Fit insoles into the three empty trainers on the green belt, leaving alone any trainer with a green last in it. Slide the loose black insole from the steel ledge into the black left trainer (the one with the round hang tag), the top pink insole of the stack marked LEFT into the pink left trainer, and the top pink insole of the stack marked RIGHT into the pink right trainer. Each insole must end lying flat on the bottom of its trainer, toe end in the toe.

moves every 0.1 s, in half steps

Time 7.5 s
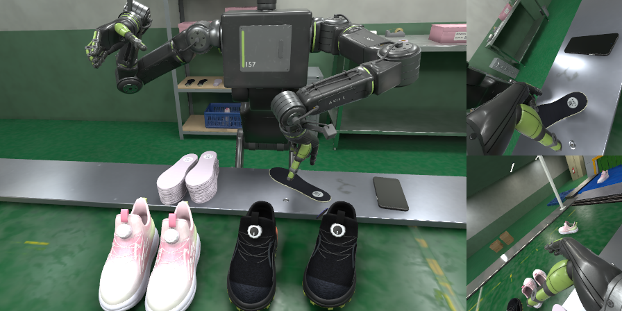C527 R426528449546540421413504451096t515488623i521606624m504606625r487607622l472604602e399567539 L543609437491600502432496427072t515512623i516394624m506456575r490460566l479461559e595540440

L518498495508514497500e493486497
L515498498506512498500e493488497
L512500500504508500500e493492497
L506496498502504499500
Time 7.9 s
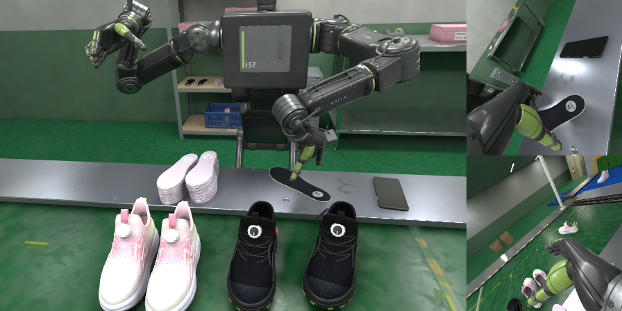C527 R426528449546540421413504451096t515488623i521606624m504606625r487607622l472604602e399567539 L545609436493599508426500433072t515512623i516394624m506456575r490460566l479461559e594538439

hold
hold
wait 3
L504498502
L505498504
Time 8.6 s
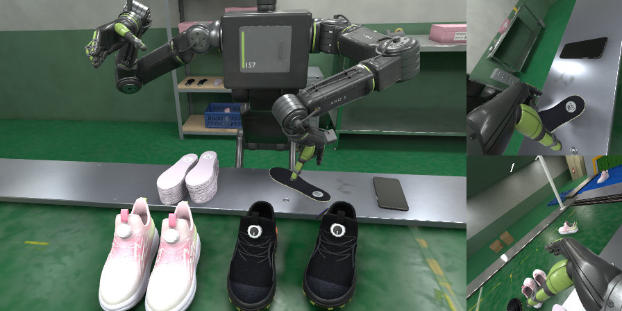C527 R426528449546540421413504451096t515488623i521606624m504606625r487607622l472604602e399567539 L546609436493599508426500433072t515512623i516394624m506456575r490460566l479461559e594537439

hold
hold
L502520506t500497501i500503501
L503542512t500495501i500504501
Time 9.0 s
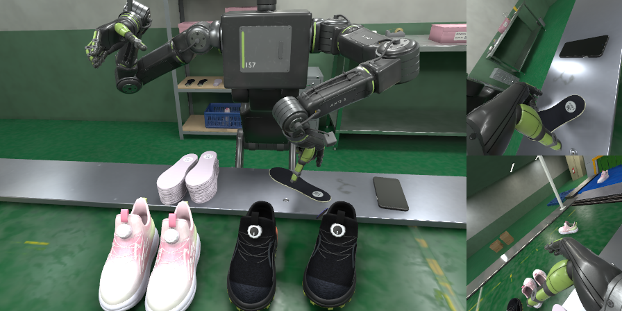C527 R426528449546540421413504451096t515488623i521606624m504606625r487607622l472604602e399567539 L546612437493599508426500433070t515511623i516396624m506456575r490460566l479461559e594538439

L503550517i500504501
L502546515t500497501i500503501
L504528510t500498500
hold
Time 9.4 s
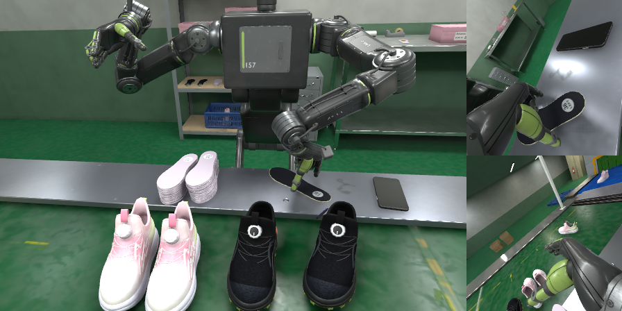C527 R426528449546540421413504451096t515488623i521606624m504606625r487607622l472604602e399567539 L546620439493599508426500433063t515506624i516400626m506456575r490460566l479461559e593544440

hold
hold
L501498502501500502500
L501500502
L503502501
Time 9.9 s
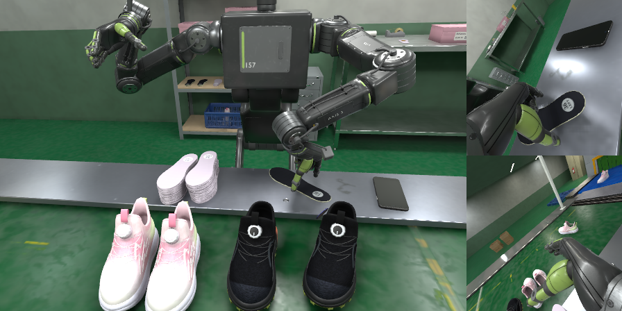C527 R426528449546540421413504451096t515488623i521606624m504606625r487607622l472604602e399567539 L546620439493599508426500433063t515506624i516400626m506456575r490460566l479461559e594544440

L503504501
L501504502
L501502502
L501502502
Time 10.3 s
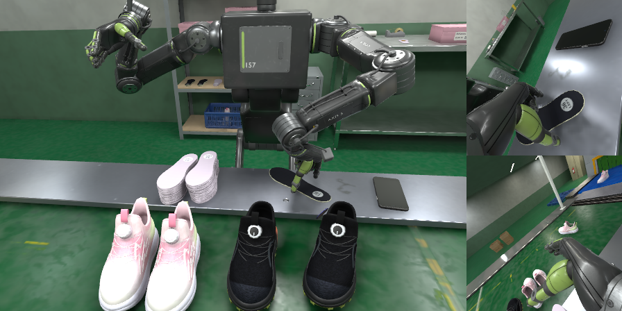C527 R426528449546540421413504451096t515488623i521606624m504606625r487607622l472604602e399567539 L546621439493599508426500433063t515506624i516400626m506456575r490460566l479461559e593545440

L501504502
L501504502
L503502501
L503502501
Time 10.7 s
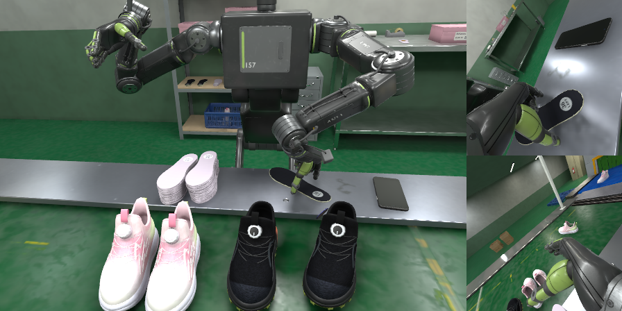C527 R426528449546540421413504451096t515488623i521606624m504606625r487607622l472604602e399567539 L546622439493599508426500433063t515506624i516400626m506456575r490460566l479461559e593545440

L502504503
L502504503
L501502502
L500502500
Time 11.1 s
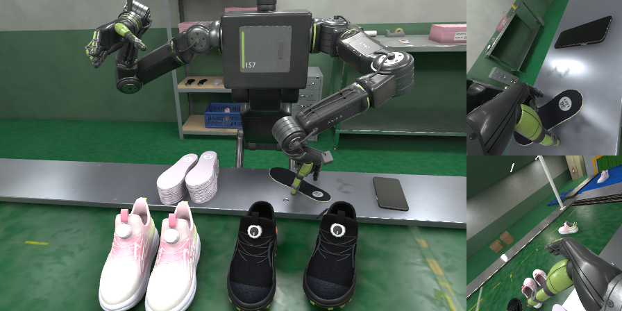C527 R426528449546540421413504451096t515488623i521606624m504606625r487607622l472604602e399567539 L546623439493599508426500433063t515506624i516400626m506456575r490460566l479461559e593546440

L501502502
L503502501
L503504501
L503504501
L501498502i500501500
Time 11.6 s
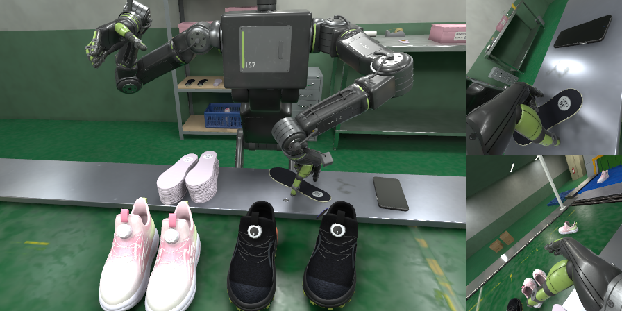C527 R426528449546540421413504451096t515488623i521606624m504606625r487607622l472604602e399567539 L546624439493599508426500433063t515506624i515400626m506456575r490460566l479461559e593547440

hold
hold
hold
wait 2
L503498501497502499500t500498501i500503500
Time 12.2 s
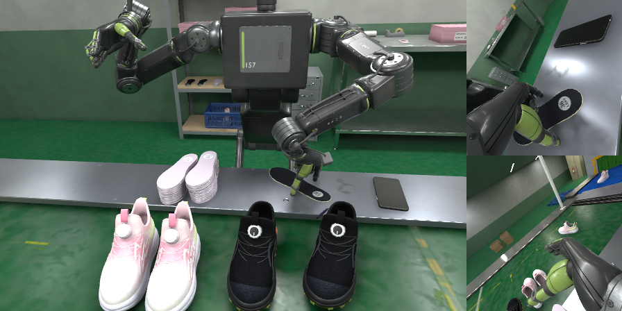C527 R426528449546540421413504451096t515488623i521606624m504606625r487607622l472604602e399567539 L546624439493599508426500433063t515506624i515401625m506456575r490460566l479461559e593547440

L504498502497504499500t500489502i500510502m500500499r500500499
Lt500478502i500520503m500500497r500500497l500499498
L501498502500502500500t501468499i501531501l501500497
Lt502472499i502528500m500500497r500500497l501500497
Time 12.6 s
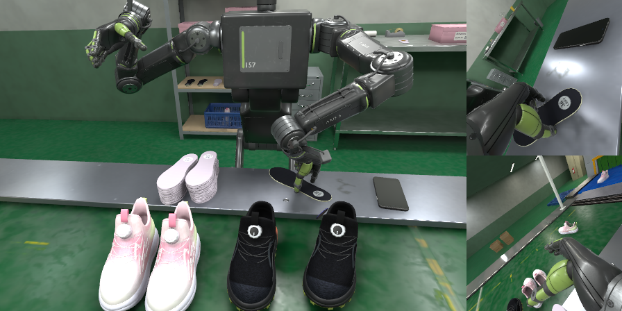C527 R426528449546540421413504451096t515488623i521606624m504606625r487607622l472604602e399567539 L546623439494600508424500434036t515487626i515416628m506456572r490460564l479461557e593546440

Lt501482498i502520498m500500497r500500497l501500497
Lt501489498i502513498m500500497r500500497
L502506499t501494498i501510498m500500497r500500497l500500498
Lt501487496i501515496m500500497r500499497l500499498
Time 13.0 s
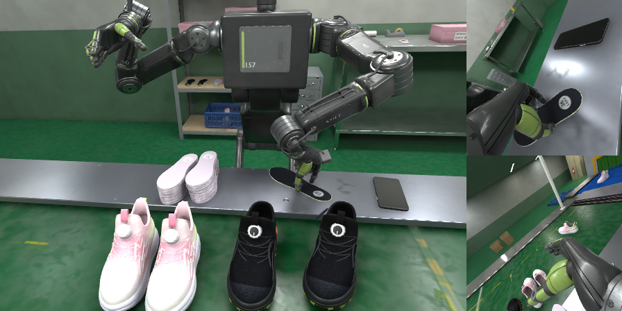C527 R426528449546540421413504451096t515488623i521606624m504606625r487607622l472604602e399567539 L546623439494599508424500434030t515483625i515420626m506456568r490460560l479461554e593546440

Lt501488497i501514497m500500497
Lt501493498i501510498m500500497r500499498l500499498
Lt501493499i501509499m500500497r500499498
L503504501498498501500t501492499i501510499l500499499
L508504505498486501500t501490499i501512499m500499498r499499498l500499499
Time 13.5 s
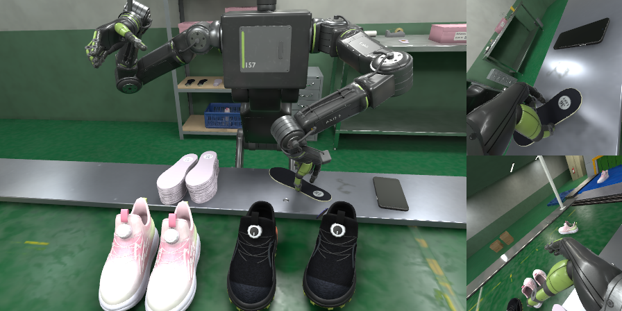C527 R426528449546540421413504451096t515488623i521606624m504606625r487607622l472604602e399567539 L546623439494600507425500434030t514483624i515420625m506456564r490459558l479459552e593546440

L510504508500474500500t502488499i502514499
L512504511501468502500r500499499l500499499
L515504512501466502500t503488499i501511499r500499499
L516504514500464500500t504490499i500507499
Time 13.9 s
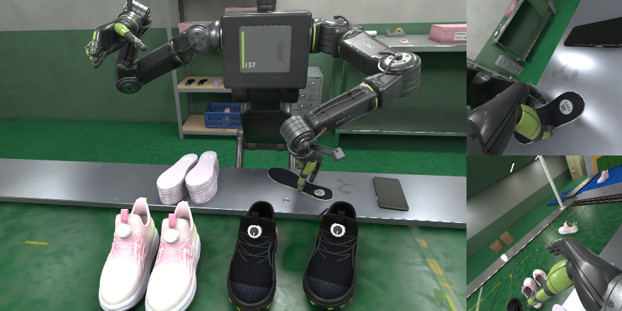C527 R426528449546540421413504451096t515488623i521606624m504606625r487607622l472604602e399567539 L548623441491599506440499420031t512485624i517424626m506455563r490458556l478458551e599547442

L514506515502464499500t503492499i499504499
L513506513502466499500t502502500i499496500e534502512
L516506514502466499500t502495500i499503500m500500501r500500501l500501501e534500512
L517506513502464499500t503501501i499496501m500501507r500502506l501502505e535502514
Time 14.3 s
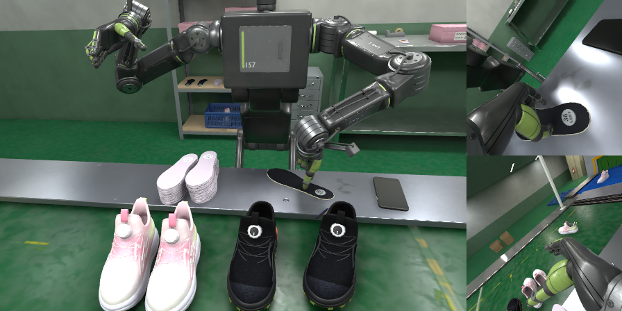C527 R426528449546540421413504451096t515488623i521606624m504606625r487607622l472604602e399567539 L550623443490599503462499407027t511482624i516426625m506455563r490457556l478458551e606547444

L517506513502466499500t505501501
L514506510502472499500t506501501i500496500m500500506l500501504
Lt508500501m500500506r500500502
L507506503t509499500r500500502l500500502
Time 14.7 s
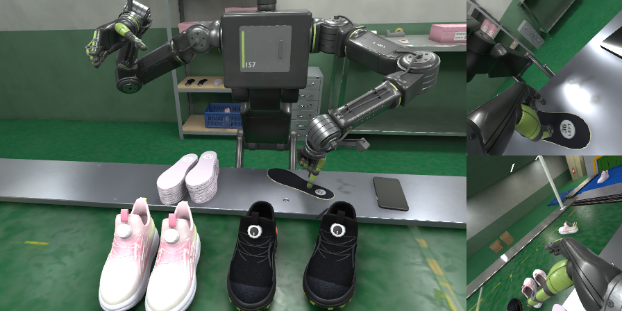C527 R426528449546540421413504451096t515488623i521606624m504606625r487607622l472604602e399567539 L551623445489599500480498402030t510484624i515424626m506456570r490459562l478460556e611547446

Lt510498500r500500502
L502500499500500500500r500500502
Lt509498500r500500502l500500502
Lr500500502
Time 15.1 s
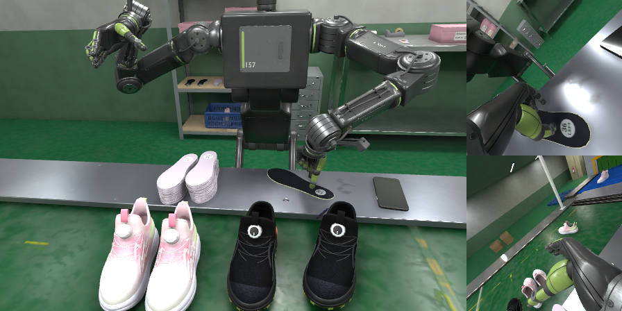C527 R426528449546540421413504451096t515488623i521606624m504606625r487607622l472604602e399567539 L551622444489599500480497402028t518483624i515424625m506456574r490459564l478460558e612547446

L502500503t503499500
Lt502499500l501501501
Lt501508500i500491500
L504494502t500521500i500480500
L502492499500502500500t499525499
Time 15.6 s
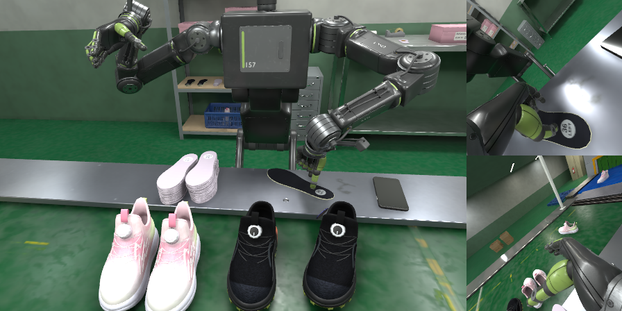C527 R426528449546540421413504451096t515488623i521606624m504606625r487607622l472604602e399567539 L551622444489599500480498402040t520490625i515415626m506456574r490459566l479461560e612547446

L494494494500510500500t497516499
L489496490503518501500t496504500
L485498488503522501500t497498501
L485498488502522499500t498497501
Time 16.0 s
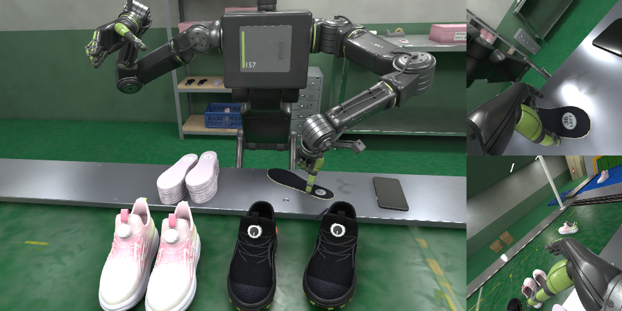C527 R426528449546540421413504451096t515488623i521606624m504606625r487607622l472604602e399567539 L549621442489599503469499405060t516505624i515404625m506456574r490459566l479461560e607547444

L486500490502522499500t499498500
L489500490502520499500
hold
hold
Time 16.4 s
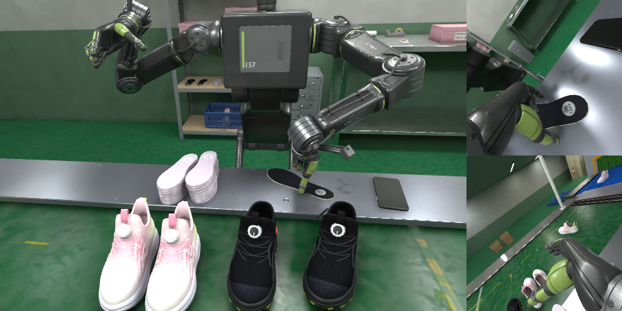C527 R426528449546540421413504451096t515488623i521606624m504606625r487607622l472604602e399567539 L546622440491599506457501410058t515503624i515404625m506456574r490459566l479461560e601548442

L503504501
L503508501
L501510502
L501508502
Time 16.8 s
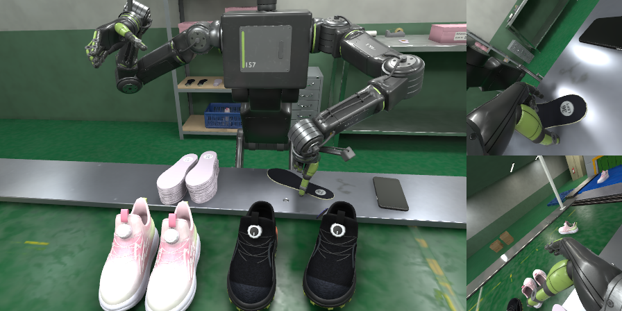C527 R426528449546540421413504451096t515488623i521606624m504606625r487607622l472604602e399567539 L547623440491599505457501410058t515503624i515404625m506456574r490459566l479461560e600549443

L501504502
hold
Lt500497500i500503500
Lt500495500i500505500
Li500505500
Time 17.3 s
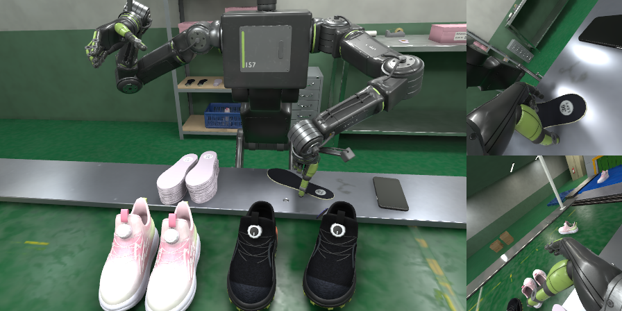C527 R426528449546540421413504451096t515488623i521606624m504606625r487607622l472604602e399567539 L547623440491599505457500410056t515502624i515406625m506456574r490459566l479461560e600549443

Lt500494500i500505500
Lt500493500i500506500
hold
Lt500496500i500503500
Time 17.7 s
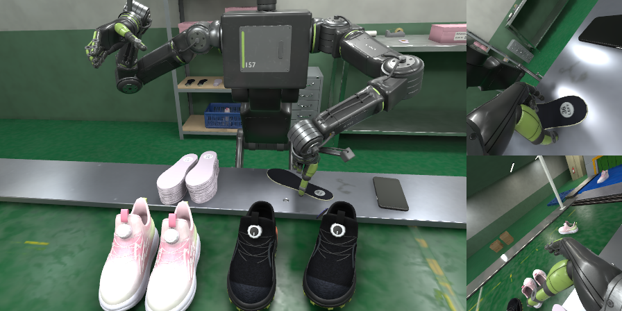C527 R426528449546540421413504451096t515488623i521606624m504606625r487607622l472604602e399567539 L546623440491599505457500410049t515498624i515411625m506456574r490459566l479461560e600549443

Lt501484500i501514500m500500498r500500499l500500499
Lt502474499i502524498m500500497r500500497l500500497
Lt502474499i502524498m500500497l501500497
Lt502484499i501514499m500500497r500500497l501499497
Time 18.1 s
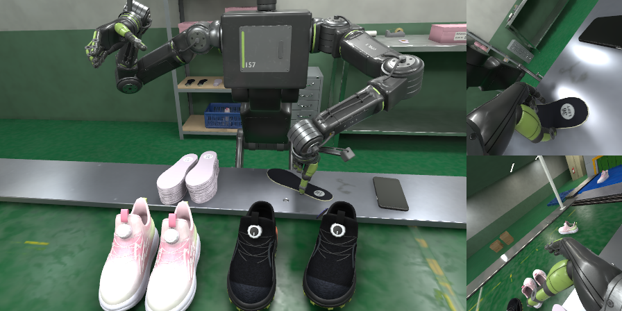C527 R426528449546540421413504451096t515488623i521606624m504606625r487607622l472604602e399567539 L546623440491599505457501410035t514488624i516420625m506456572r490460563l479461557e600549443

L502506503500500500500t501498500i500502500m500500497r500500497l501499497
Lt501501500i499499500m500500497
Lt501501500m500500497r500500498
L505504504500490500500t501502500m500500499
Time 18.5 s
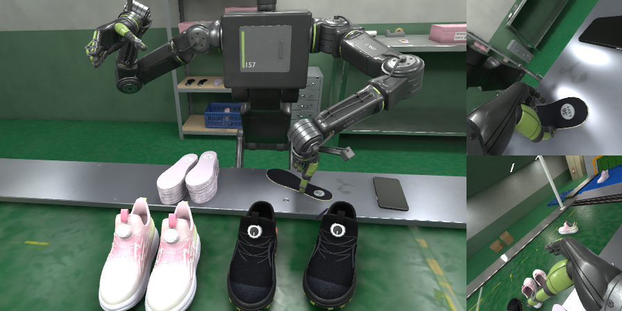C527 R426528449546540421413504451096t515488623i521606624m504606625r487607622l472604602e399567539 L547623440491599505457500410035t514488624i515420625m506456568r490460561l479460554e600549443

L509502506500474500500t501503500i500497500m500500503r500500502l500500502
L513502509502466499500t502504500i500495500m500500506r500500504l500501504
L513500509502464499500i500494500m500500506r500500504
L513500509500464500500t503502501r500499503l500500503
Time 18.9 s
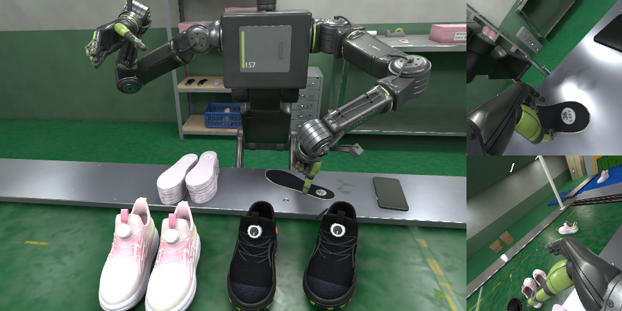C527 R426528449546540421413504451096t515488623i521606624m504606625r487607622l472604602e399567539 L548623441490599503477500403041t513492624i515416625m506456573r490460564l479461558e606549445

L511500507500464500500t503501501r500500502l500500502
L511500507502464499500t504500501
L513500509502464499500
L513500509500464500500t504499500
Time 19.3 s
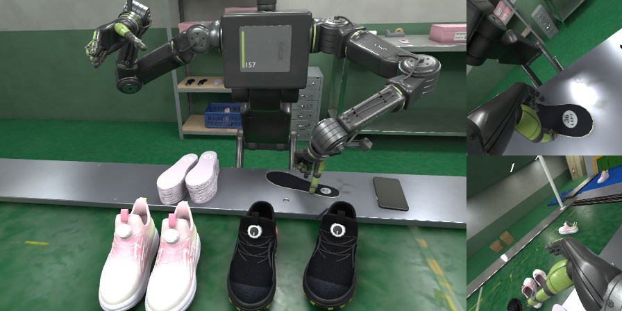C527 R426528449546540421413504451096t515488623i521606624m504606625r487607622l472604602e399567539 L550623442490599500503500400044t514494625i515414625m506456574r490460566l479461560e614550448

L513502509500464500500t503502500i500501500
L513502509503464501500t501496500i500506500
L512500511503462501500t501487500i501515500m500500497r500500498l500500498
L513500513502462499500t502477498i502522497r500500497
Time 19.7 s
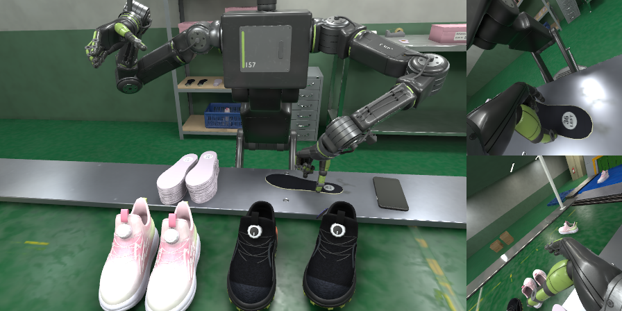C527 R426528449546540421413504451096t515488623i521606624m504606625r487607622l472604602e399567539 L552623444490599497530500405042t513494624i515418626m506456574r490460565l479461559e622550453

L513502513500462500500m500500497l501500497
L513502513500462500500t503488500i501510499m500500497r500500497l501499497
L514500515503462501500t503495500i500503500m500500497r500500497
L513500513501462502500t503499500i500498500m500500497l500500498
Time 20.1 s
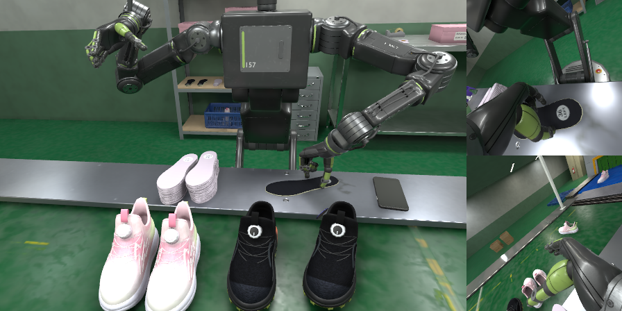C527 R426528449546540421413504451096t515488623i521606624m504606625r487607622l472604602e399567539 L554623446492600495555500417032t512487625i516425625m506456569r491460561l479460555e630550459

L513502513500462500500t503502500i499496500m500500497r500500497l500500498
L511502514500462500500t502504500i499495500m500500497
L511502514500464500500t502505500i499495500m500500499r499499499l500499499
L509500511502474499500t502500500m500500501r499499501l500499501
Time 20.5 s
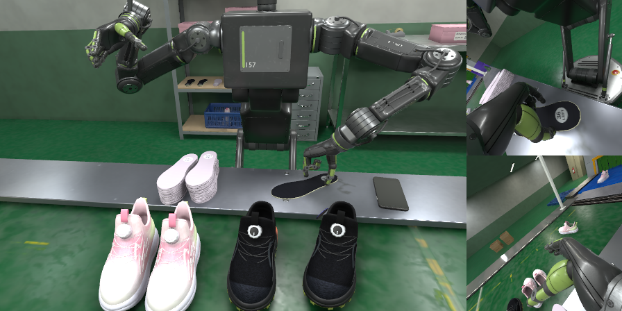C527 R426528449546540421413504451096t515488623i521606624m504606625r487607622l472604602e399567539 L556623449493599492576500435037t513490624i515420625m506456566r490460559l479460553e637549466

Lt502502500i500496500m500501508r500500507l500501506
Lt503501500
L500498500m500500506
Li500499500
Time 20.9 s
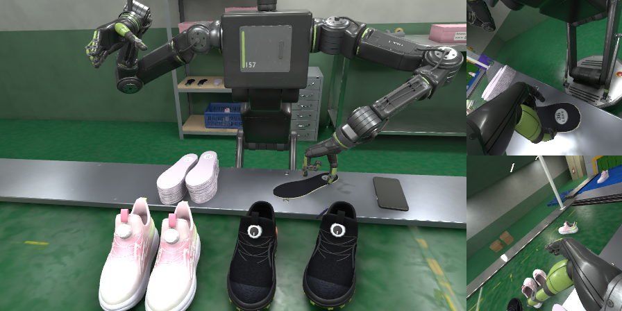C527 R426528449546540421413504451096t515488623i521606624m504606625r487607622l472604602e399567539 L556623449494600492579500439040t514491624i515416625m506457574r490460566l479461559e638549468

hold
Lt502501500
hold
hold
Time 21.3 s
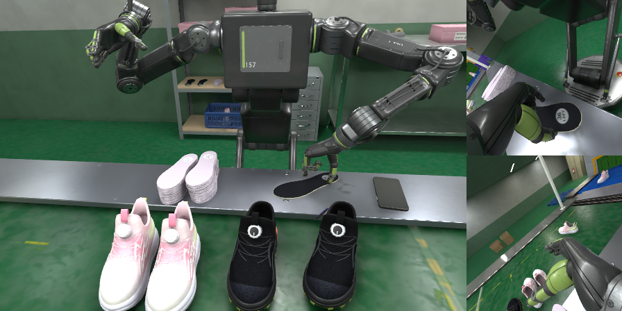C527 R427528449546540421413504451096t515488623i521606624m504606625r487607622l472604602e399567539 L556623449494600492579500439040t516491624i515416625m506457574r490460566l479461559e638549467

hold
L500498496498516501500t500502500i500499500
L497498492498532501500
L495498492498538501500
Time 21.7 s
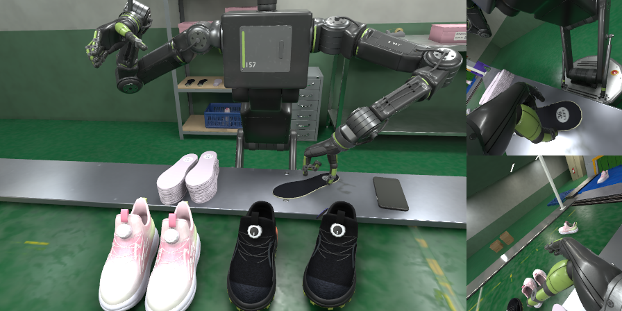C527 R427528449546540421413504451096t515488623i521606624m504606625r487607622l472604602e399567539 L556623449493599493571500430042t516492624i515415625m506457574r490460566l479461559e636549465

L495498492498534501500t499500500
L498496494500520500500
hold
L501498502t499499500
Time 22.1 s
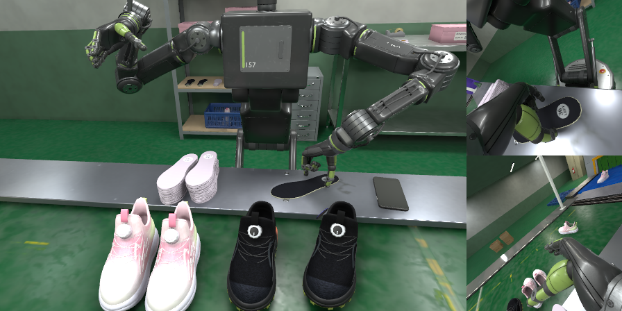C527 R426528449546540421413504451096t515488623i521606624m504606625r487607622l472604602e399567539 L555623447492599494559500419042t515493624i515415625m506457574r490460566l479461559e633550462

hold
hold
L501500502
L501502502
L501504502
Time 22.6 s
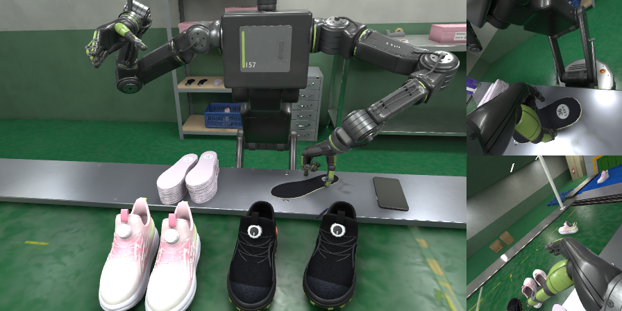C527 R426528449546540421413504451096t515488623i521606624m504606625r487607622l472604602e399567539 L555623447492599493559500419042t515492624i515415625m506457574r490460566l479461559e633550462

L500504500
L501504502
L501498502
hold
